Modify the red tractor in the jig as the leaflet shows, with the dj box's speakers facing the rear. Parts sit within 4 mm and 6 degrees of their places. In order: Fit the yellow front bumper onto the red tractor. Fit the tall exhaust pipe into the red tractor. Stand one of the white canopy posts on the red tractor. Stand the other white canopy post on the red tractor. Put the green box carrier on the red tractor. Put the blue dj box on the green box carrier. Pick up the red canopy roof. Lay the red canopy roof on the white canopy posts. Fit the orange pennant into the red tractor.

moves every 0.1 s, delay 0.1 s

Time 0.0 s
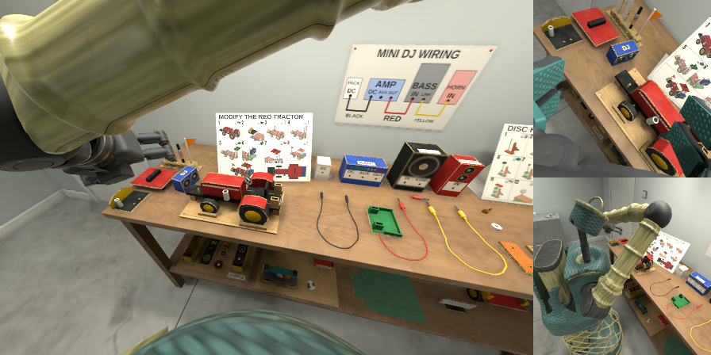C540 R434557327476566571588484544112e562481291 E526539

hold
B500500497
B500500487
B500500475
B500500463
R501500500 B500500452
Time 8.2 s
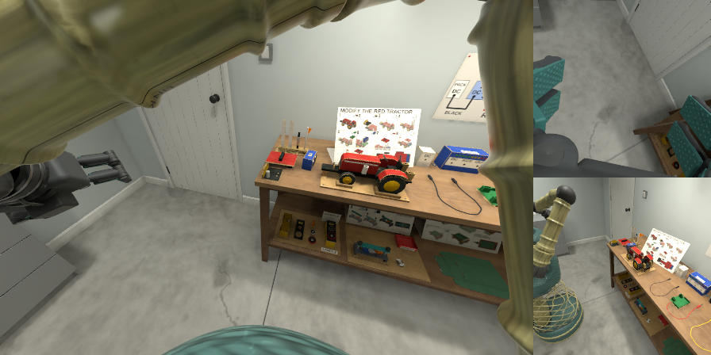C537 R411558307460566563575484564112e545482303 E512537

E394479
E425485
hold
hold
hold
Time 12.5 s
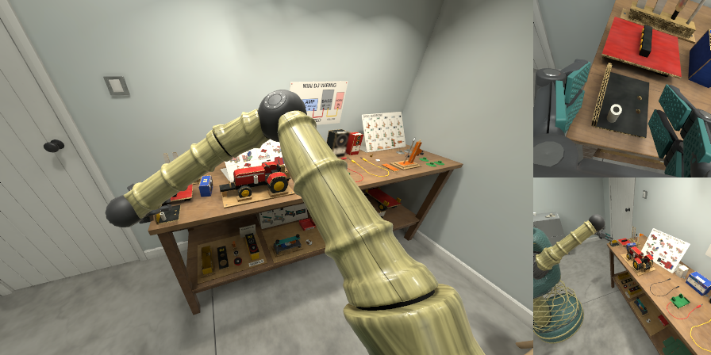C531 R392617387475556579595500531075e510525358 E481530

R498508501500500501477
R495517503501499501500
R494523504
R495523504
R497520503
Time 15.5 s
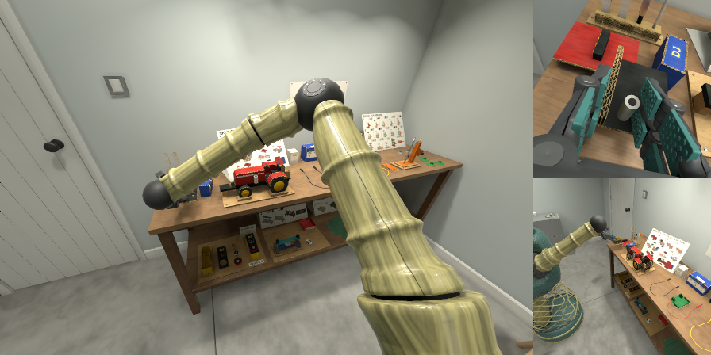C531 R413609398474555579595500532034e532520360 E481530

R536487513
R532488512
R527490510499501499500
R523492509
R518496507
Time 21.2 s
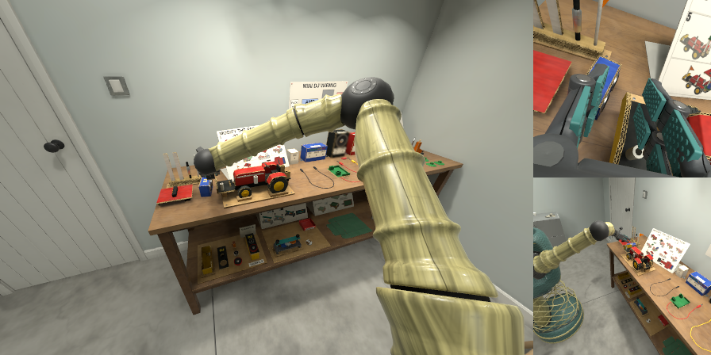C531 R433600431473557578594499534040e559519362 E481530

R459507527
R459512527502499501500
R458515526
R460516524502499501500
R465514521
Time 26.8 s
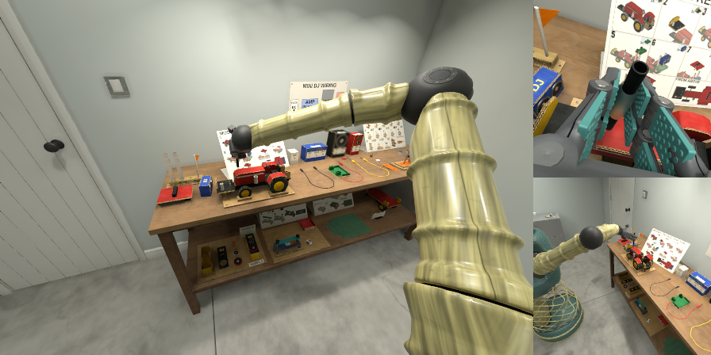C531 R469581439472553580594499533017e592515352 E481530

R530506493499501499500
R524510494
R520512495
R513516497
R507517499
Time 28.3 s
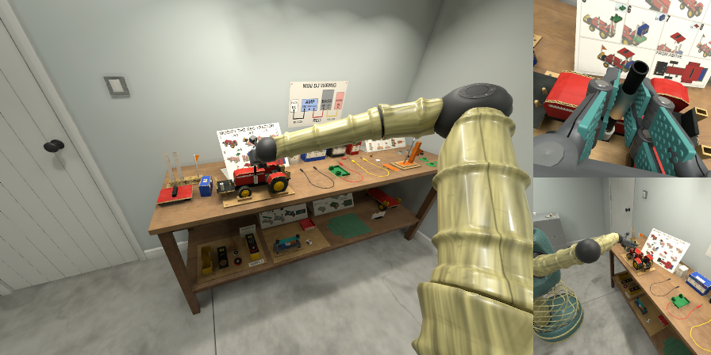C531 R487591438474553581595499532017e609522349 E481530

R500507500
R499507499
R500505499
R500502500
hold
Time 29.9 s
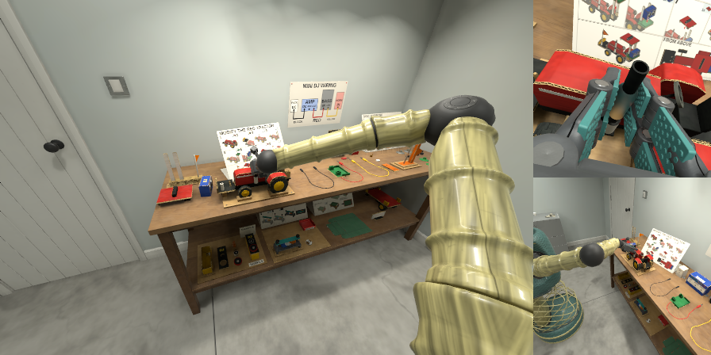C531 R487602438473553581595499532017e608528352 E481530

R500500500
R500500500500500500517
hold
hold
hold
hold
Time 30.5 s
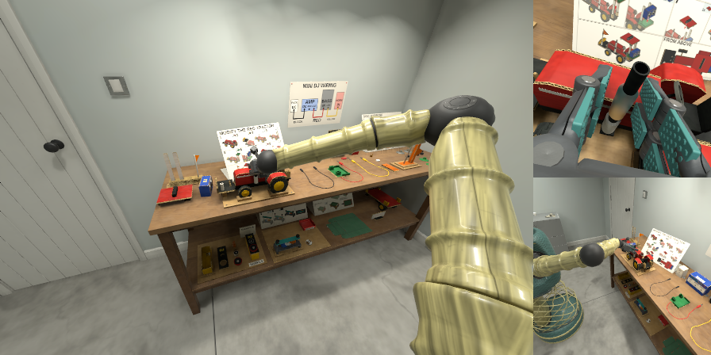C531 R487602438473553581595499532034e608528352 E481530

hold
hold
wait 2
R503496489
R507492477
R510489468
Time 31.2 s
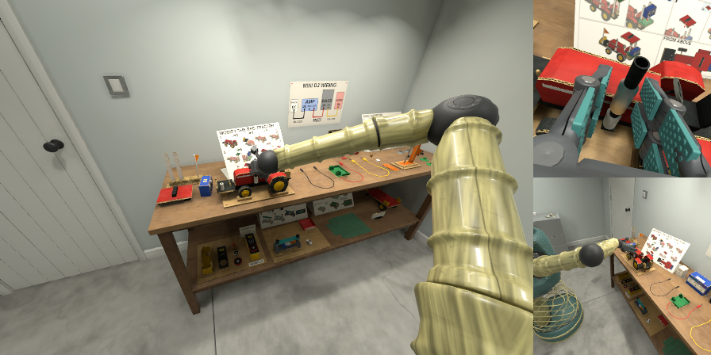C531 R489601435473553581595499532034e609527351 E481530

R507486465
R490480473500500500500
R471475485500500500506
R455483494
R449494499
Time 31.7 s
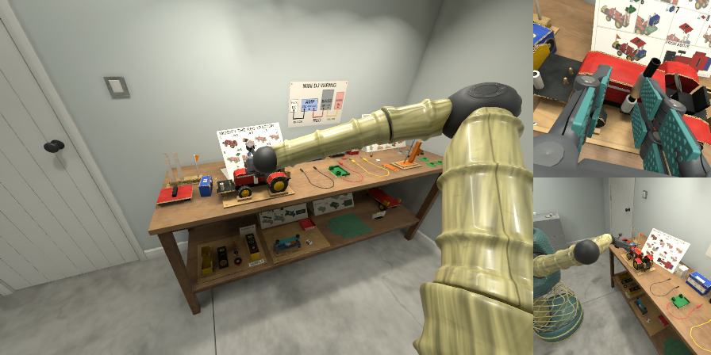C531 R483591422473553581595499532038e611521347 E481530

R448502502500499500500
R447504503
R447503505
R446503507
R447504509500499501500
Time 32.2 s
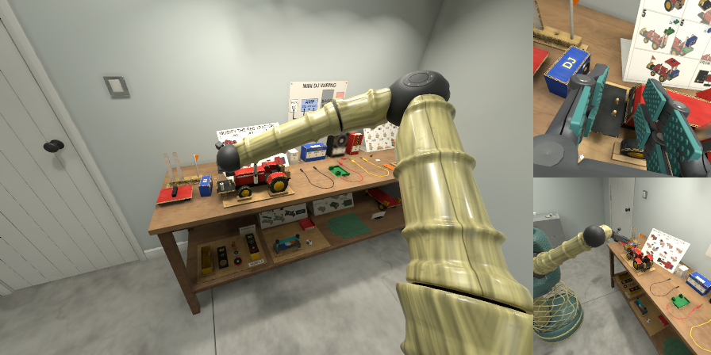C531 R454592424473553580594499533040e583516356 E481530

R447504511
R448504513500499500500
R449504515
R450503517
R451503519501499501500
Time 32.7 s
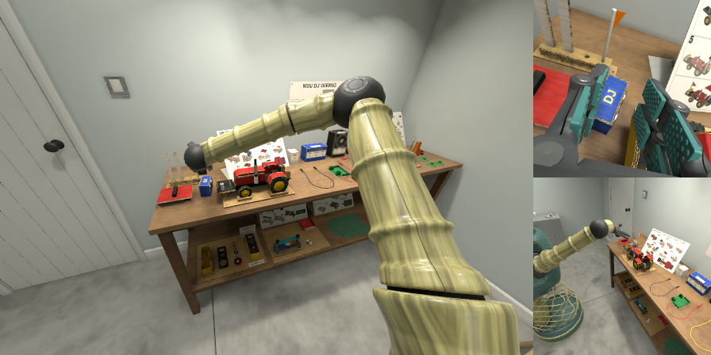C531 R425594431472553580594499534040e555519362 E481530

R452503521501498501500
R453504523
R456503524
R458503524
R464503522
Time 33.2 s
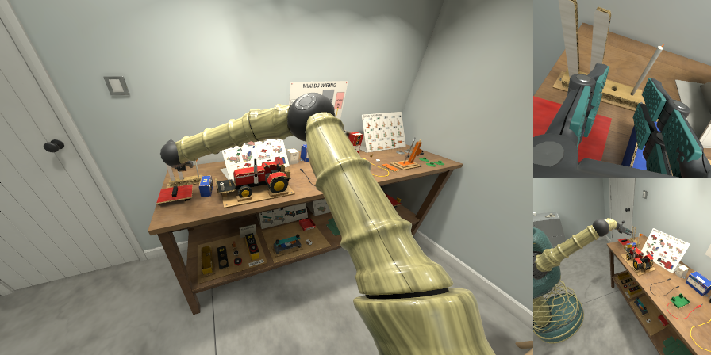C531 R400597442471553579594500535040e529528364 E481530

R471502519
R478501515
R485501512
R493500507
R499499502500499501500
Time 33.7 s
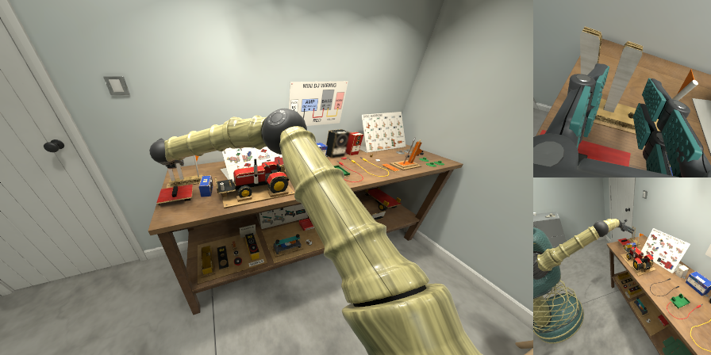C531 R386598451471553579594500535040e513536364 E481530

R501499500
hold
R499502501500500500492
R497506507501501500500
R495512514502501500500
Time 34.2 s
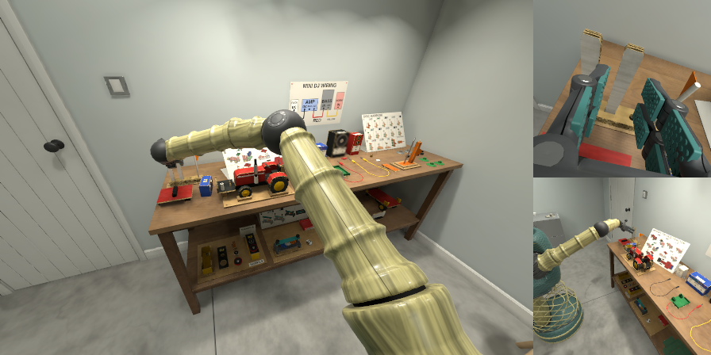C531 R386598452470553579593500535032e513537364 E481530

R494518519502502500500
R495518521502502501500
R495515518
R495511514
R496506507501500500500
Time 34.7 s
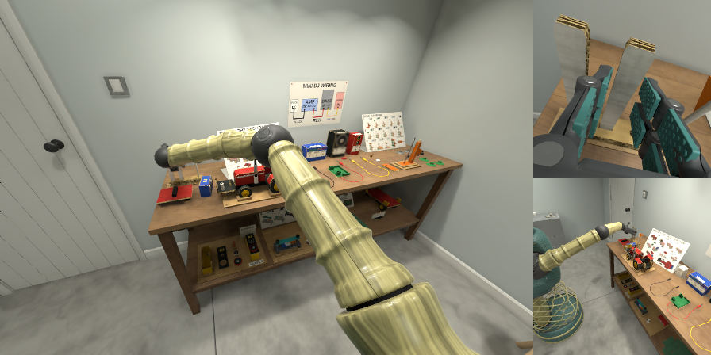C531 R383607461471551581594500533032e506546365 E481530

R498501501
hold
R500499499500500500485
hold
hold
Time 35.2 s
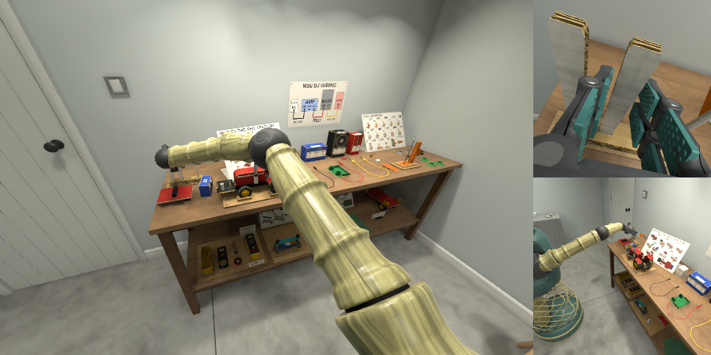C531 R382608462471550581594500533022e504549365 E481530

hold
R500498500
R500492500500500500496
R500483500
R500475500
R500471500
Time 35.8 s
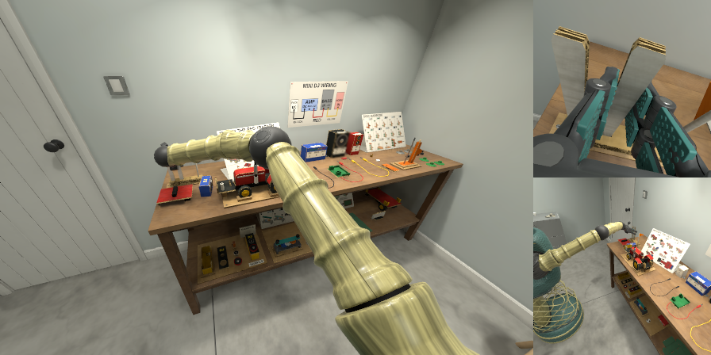C531 R382604462471550582594500533019e504547365 E481530

R500475500
R500482499
R500490500
hold
hold
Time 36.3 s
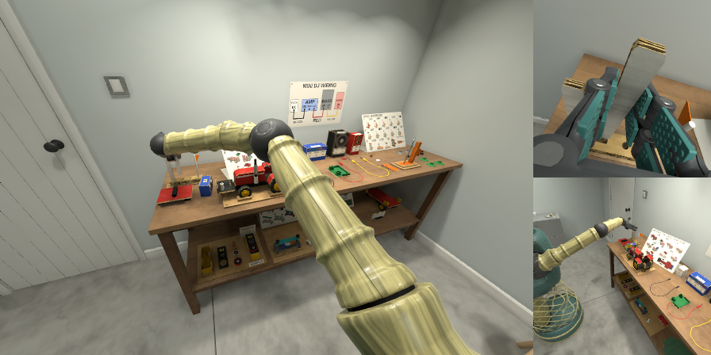C531 R382593462471550581594500533019e505542363 E481530

hold
R511498500
R525496500
R539492502
R546491502
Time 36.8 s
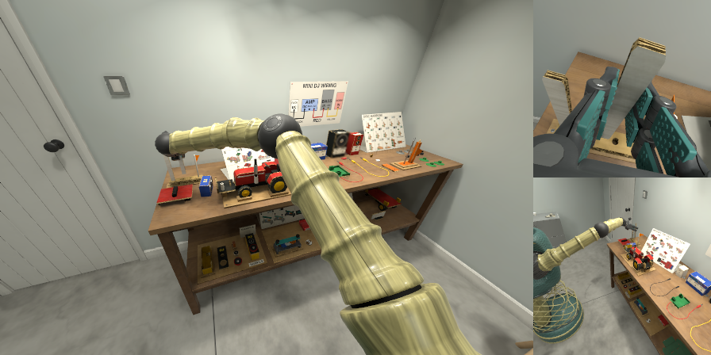C531 R389592462471550582594500533019e510540364 E481530

R550491503e548479504
R553491503
R554490503
R554490503
R555491503
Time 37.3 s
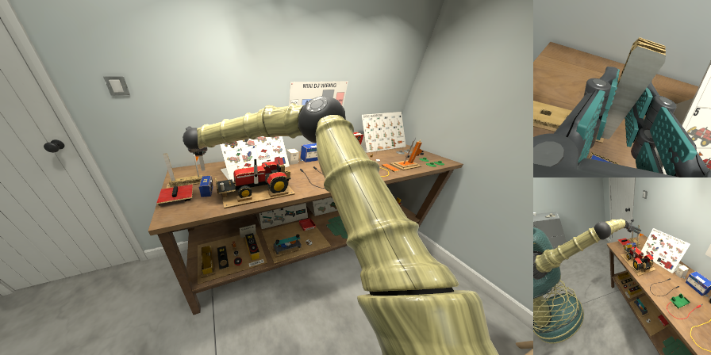C531 R417587464471550582594500533019e537529366 E481530

R554491503499500499500
R553491503
R553490503
R553491503
R553491503
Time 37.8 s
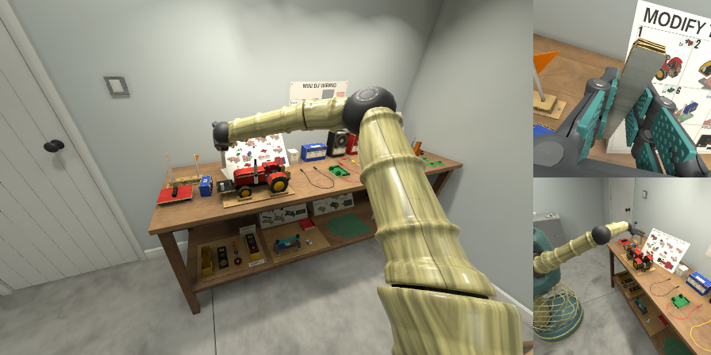C531 R446582466471550581594500533019e564524364 E481530

R552491503
R552490502
R552490502499501499500
R552491503
R552491503499500500500
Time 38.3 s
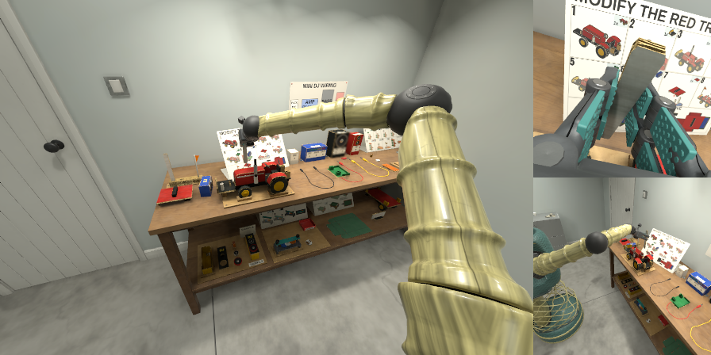C531 R475577467472551581594499533019e589523358 E481530

R552491503
R551491502
R549493502
R544495502
R540498502
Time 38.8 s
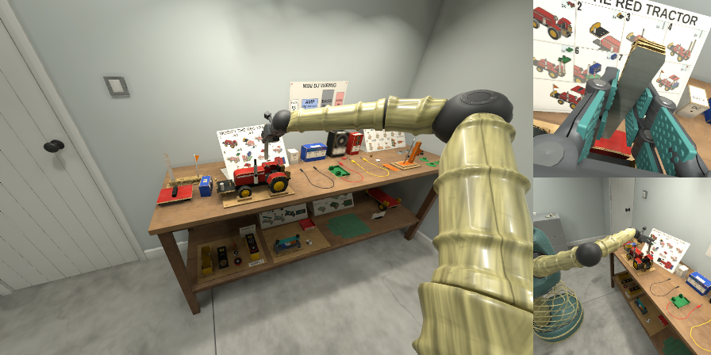C531 R503573469472552581594500533019e611525349 E481530

R534500502
R530503501
R524506501500501499500
R518509500
R511513500
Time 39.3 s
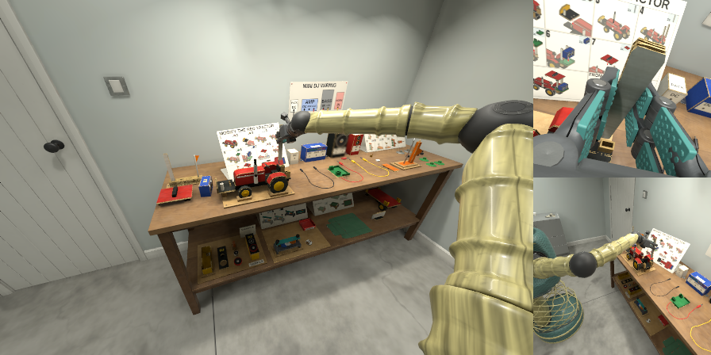C531 R520574470473552581595499532019e624529343 E481530

R505516500
R501511500
hold
hold
hold
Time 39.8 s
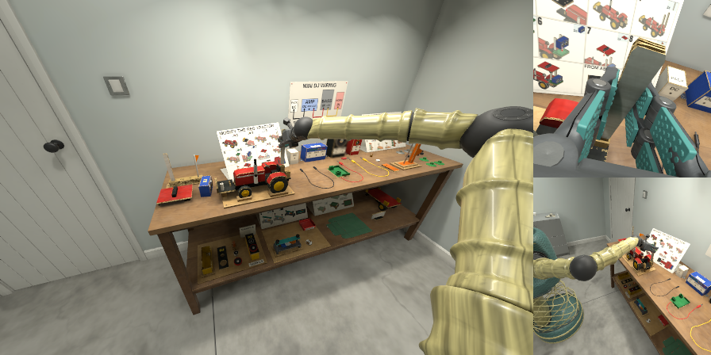C531 R522580470473552581595499532019e626532343 E481530

hold
R500503500499499500500
R500505500
R499506500
R499506499
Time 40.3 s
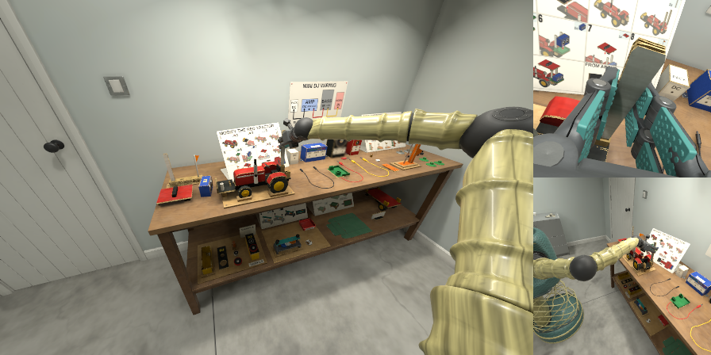C531 R522581470472553580594499533019e626532343 E481530

R499506499
R500506500
hold
hold
hold
